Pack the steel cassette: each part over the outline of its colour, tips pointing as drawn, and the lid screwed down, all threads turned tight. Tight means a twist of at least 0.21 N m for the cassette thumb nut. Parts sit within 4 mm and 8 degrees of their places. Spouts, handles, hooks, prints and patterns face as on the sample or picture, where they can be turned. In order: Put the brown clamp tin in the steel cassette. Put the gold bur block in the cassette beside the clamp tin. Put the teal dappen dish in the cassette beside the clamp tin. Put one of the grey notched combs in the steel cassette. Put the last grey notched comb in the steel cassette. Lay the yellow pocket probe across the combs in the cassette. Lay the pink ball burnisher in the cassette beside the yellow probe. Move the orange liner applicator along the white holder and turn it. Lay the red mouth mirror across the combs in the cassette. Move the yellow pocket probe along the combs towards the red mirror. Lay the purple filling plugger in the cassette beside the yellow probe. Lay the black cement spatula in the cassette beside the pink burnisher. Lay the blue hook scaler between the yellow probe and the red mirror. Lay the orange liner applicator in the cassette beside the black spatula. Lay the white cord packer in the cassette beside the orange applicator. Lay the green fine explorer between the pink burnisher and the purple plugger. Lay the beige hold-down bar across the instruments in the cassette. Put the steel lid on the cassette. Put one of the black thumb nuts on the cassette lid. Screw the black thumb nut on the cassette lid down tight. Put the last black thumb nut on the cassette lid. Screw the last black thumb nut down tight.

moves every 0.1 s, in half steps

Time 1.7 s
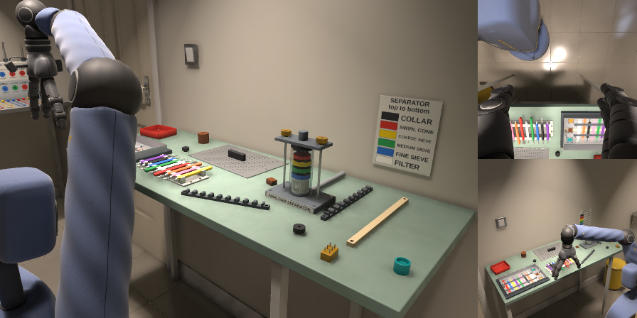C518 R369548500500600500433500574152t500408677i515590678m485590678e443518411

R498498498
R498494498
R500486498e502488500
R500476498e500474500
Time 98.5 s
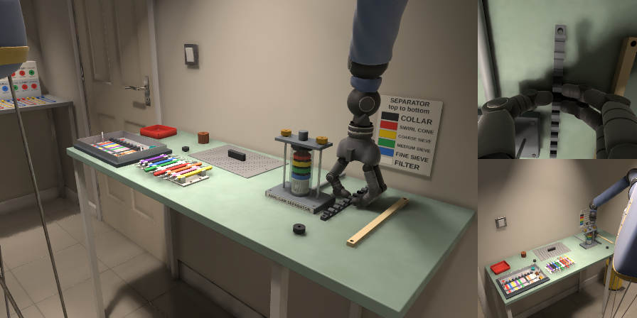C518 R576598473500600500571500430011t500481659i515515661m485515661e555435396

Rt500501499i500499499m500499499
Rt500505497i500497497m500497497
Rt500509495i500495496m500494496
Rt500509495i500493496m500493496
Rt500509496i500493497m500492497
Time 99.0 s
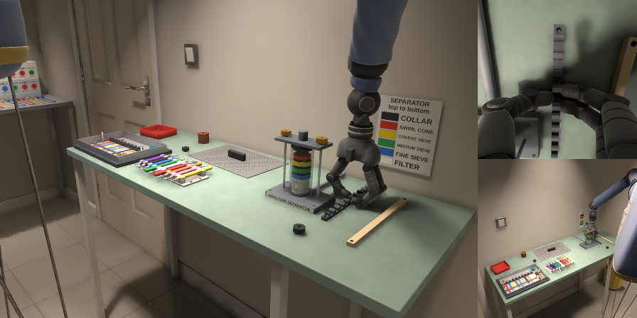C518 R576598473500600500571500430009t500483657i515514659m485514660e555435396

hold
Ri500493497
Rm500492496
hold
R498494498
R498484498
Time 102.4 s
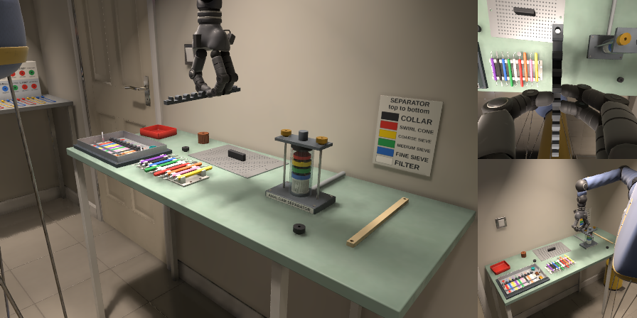C518 R480531495500600501569500428008t500483658i515513660m485514660e554429421

R388496546498522502500m500491495e474502632
R399496555500530500500e469500624
R410498560500536500500
R417496571500546500500
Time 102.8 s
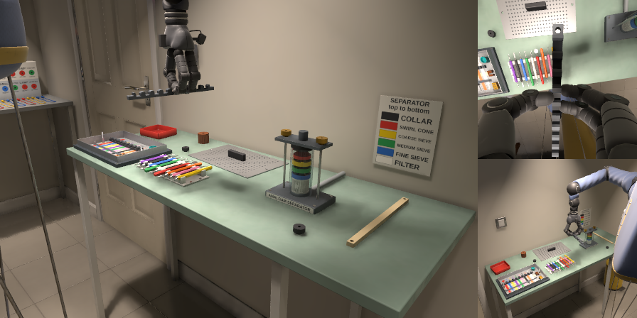C518 R460531505500600500555500417008t500483658i515513660m485514660e546429451

R422496583500558500500e452488612
R425496592500564502500
R430496594500568502500e442448599
R432500594498570500500e432412602
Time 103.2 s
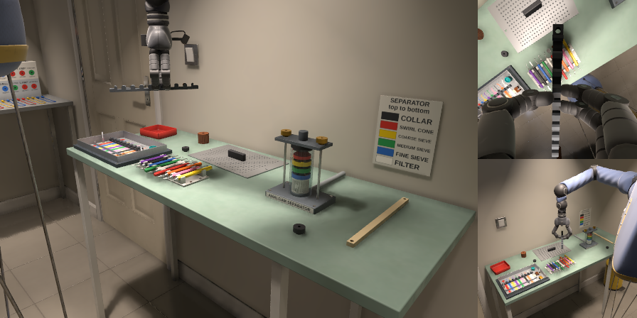C518 R442532525499600499510499401008t500483658i515513660m485514660e534425476

R432494602500574500500e416388603
R430492602500574500500e419420591
R434496598500572500500e430472576
R434508594500566500500e433508571
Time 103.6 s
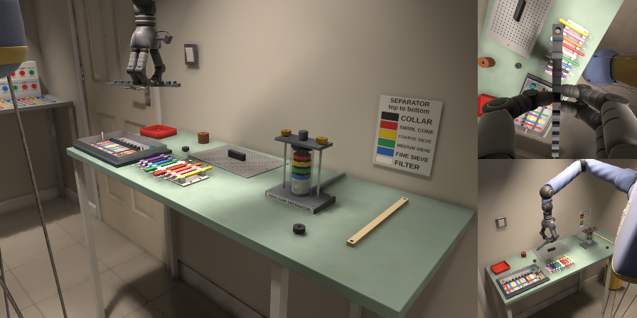C518 R428531548499600498457498410008t500483658i515513660m485514660e516408498

R431524586502558500500
R427546572502542500500
R426568556502522502500
R426582544502510502500e435560555
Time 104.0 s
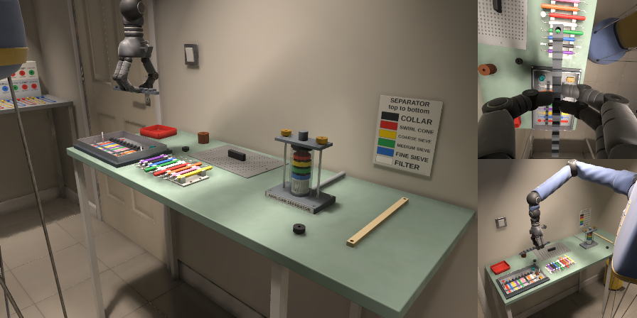C518 R413541564498600498431497428008t500483658i515513660m485514660e500416513

R429588536e433560551
R431592533
R431594531
R433596531
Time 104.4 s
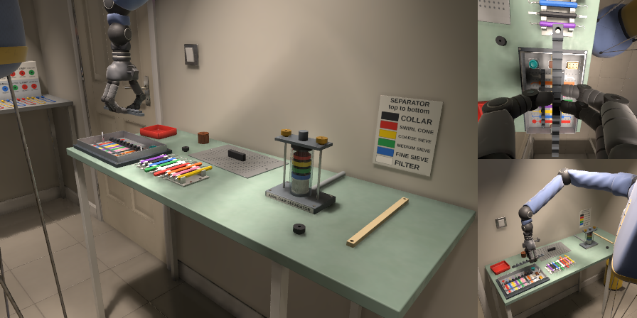C518 R398560573498600498429497429008t500483658i515513660m485514660e484429524

R433592531
R437588531
R440580526
R454564519
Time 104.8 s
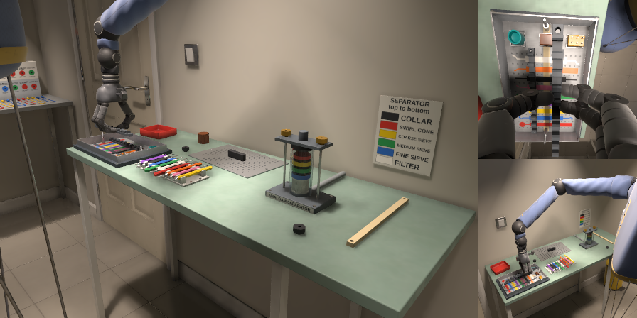C518 R385579581498600498429497429008t500483658i515513660m485514660e468443531

R469542511
R483522506
hold
hold
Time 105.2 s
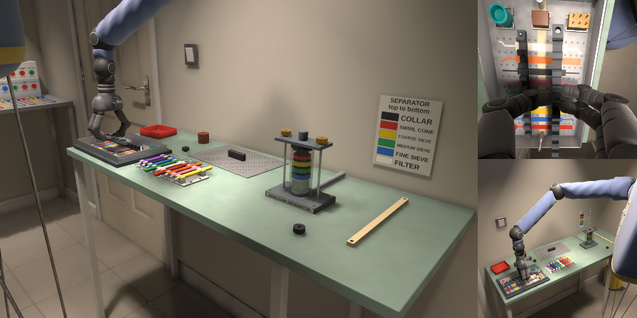C518 R380586583498600498429497429008t500483658i515513660m485514660e463448533

hold
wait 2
R498498496
hold
R500498496
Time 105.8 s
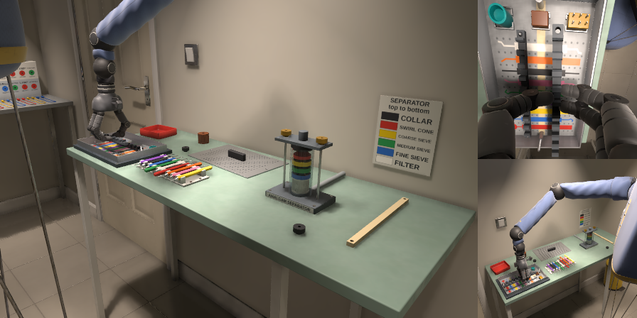C518 R380586583498600499430498429008t500483658i515513660m485514660e463448532

hold
hold
R498500498
R498514496502502500500
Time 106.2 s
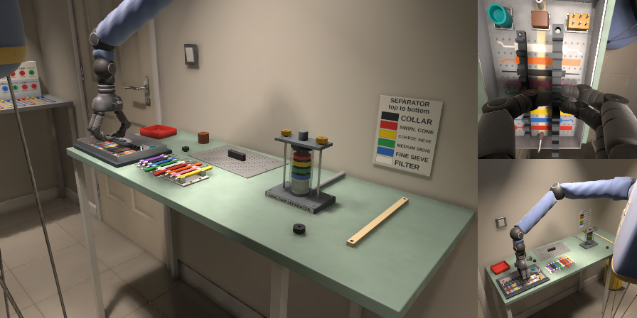C518 R380586582498600499429498429008t500483658i515513660m485514660e463448532

R498530496504504500500
R498532496
R498526498502502500500
R498520498
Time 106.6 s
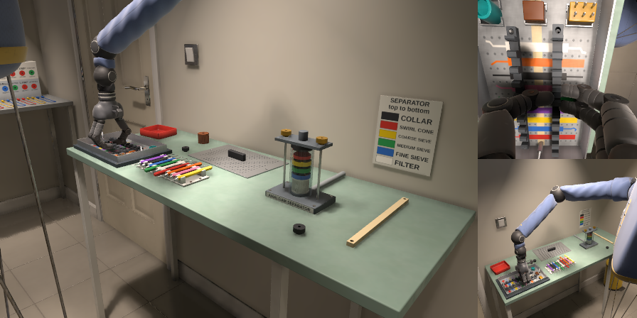C518 R380593582498600500428499431008t500483658i515513660m485514660e462453532

R498518496
R498514498
R500512498
R500506498
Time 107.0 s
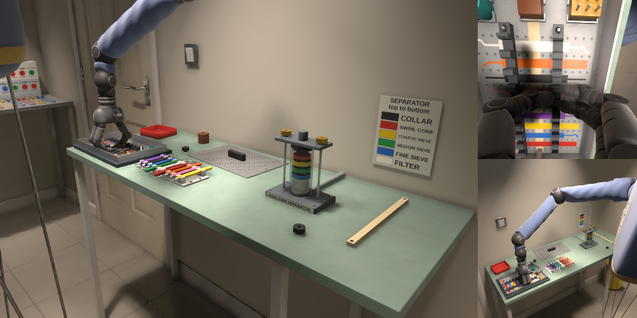C518 R380596582498600500428499431008t500483658i515513660m485514660e462455532

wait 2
Rt500504498i500497499m500495497
R498498498t500500501i500499500m500499500
Rt500498500i500501500m500501500
R498494498t500497500i500503500m500503500
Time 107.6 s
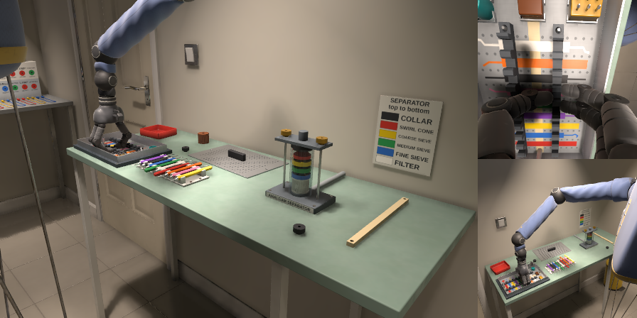C518 R380596582498600500428499431011t500481658i515514660m485515660e462456531

R498484498t500496500i500504500m500504500
R498472498t500496500i500505500m500504500
R500456496t500499500i500504500m500504500
R501446494500502500500t500502500i500499500m500499500
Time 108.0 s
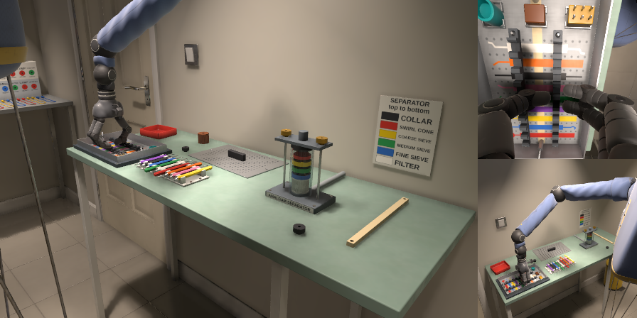C518 R381590582498600501428499431019t500478658i515519660m485520660e463452531

R518450480498512502500t500505499i500496499m500496499
R542460461496524504500t500504500i500498500m500497500
R566470443495534507500t500503499i500498499m500498499
R581478429493542507500t500500501i500501500m500499500e610502442
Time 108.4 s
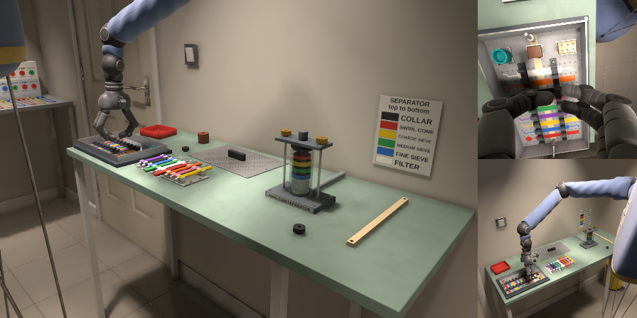C518 R391582573494600499416495446012t500482658i515516659m485517660e478449526

R588486420493548509500t500500501e619504429
R588488420493550511500i500501501m500500501
R588492420493548511500
R588496418495548511500
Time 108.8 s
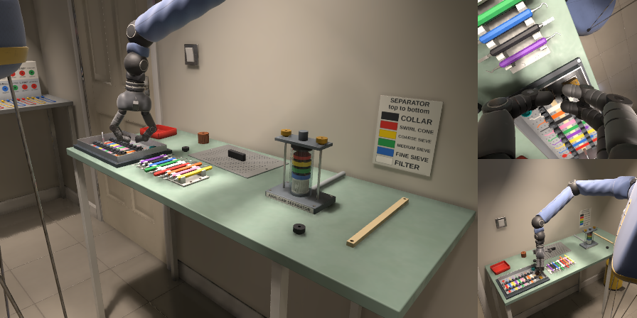C518 R411580556486599499403486480012t500482659i515517660m485516660e504451508

R588498420497548510500e615508387
R590500418497548510500e610502380
R590498420499548512500e603506368
R588498418501548512500e598502359
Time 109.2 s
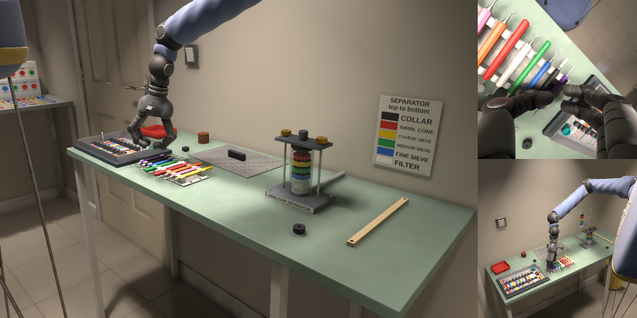C518 R430581539479598505404478516012t500482659i515517660m485517661e528452482

R586500420501546512500
R584502423501546510500
R584508421503546510500
R584512421505546510500
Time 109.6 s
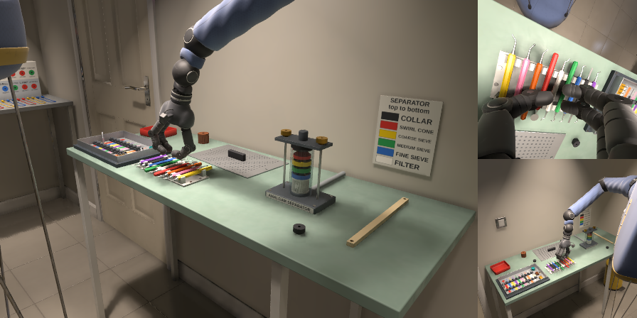C518 R449582522475596516417470547012t500482659i515517660m485517661e544451451

R577512427505542510500e546480362
R566510439505536508500
R546508457505526506500
R529506473504516502500
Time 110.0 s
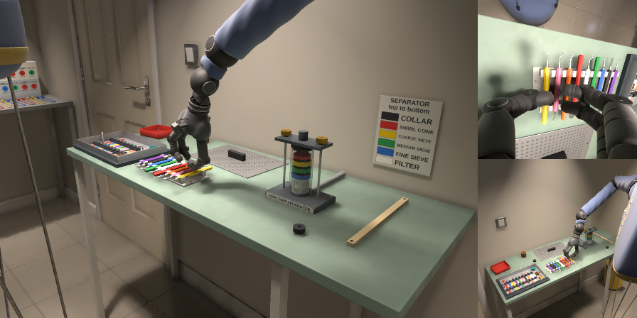C518 R462585511475594525432465564012t500482659i515517660m485516661e552448427

R513500487502508500500
hold
R496498498
hold
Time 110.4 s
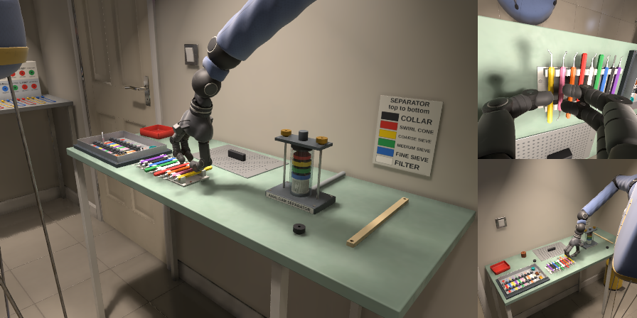C518 R463585510475593526434464566012t500482659i515517660m485516661e552447423

R498498498
R500510500
R502524504498500502500
R502528504
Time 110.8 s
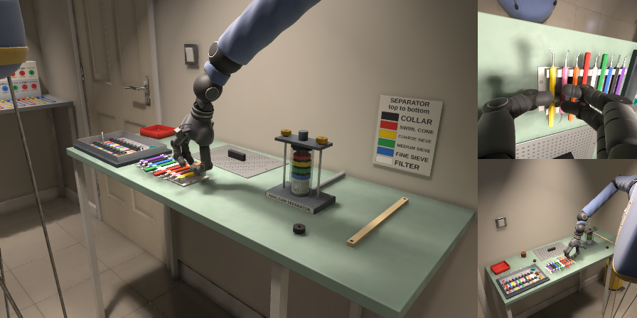C518 R464589511474593525434464566012t500482659i515517660m485516661e552448424

R502524502
R500520498
R500516498
R498510496
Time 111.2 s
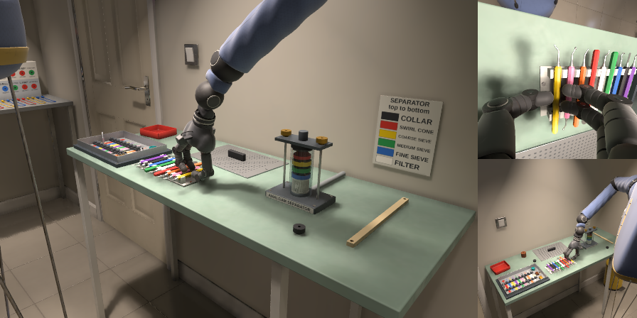C518 R464593511474593525434464566012t500482659i515517660m485516661e551451426

hold
hold
R498496500t500503500i500496500m500496500
Rt500505500i500495500m500494500
Rt500505500i500495500
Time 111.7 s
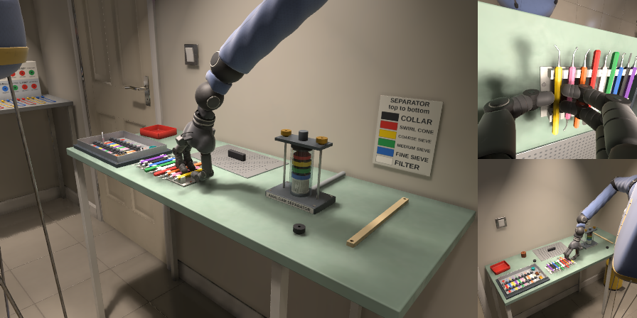C518 R464593511474593525434464566007t500484659i515514660m485514661e551451426

Rt500499500i500495500m500499500
Rt500500499i500499499m500498499
Rt500502498i500498498m500497498
Rt500505497i500498498m500496497
